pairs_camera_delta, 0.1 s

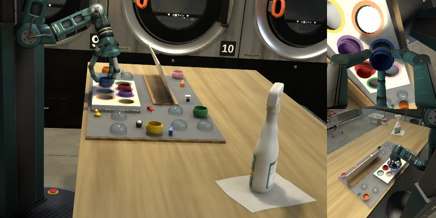R -217 -114 1820, -8 95 31, -70 -27 66, 48, tips 0 -32 152, 28 16 152, -28 16 152. Base. Camera 560, 8 -95 -31

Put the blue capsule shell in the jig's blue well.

position x=-2 y=+20 z=+7 rotation rx=+0.0 ry=-0.1 rz=+0.1 grip=-15 thumb thumb_x=+0 thumb_y=+8 thumb_z=-2 index index_x=-11 index_y=-6 index_z=-4 middle middle_x=+10 middle_y=-6 middle_z=-3 | base forward=+0 left=+0 turn_left=+0.0
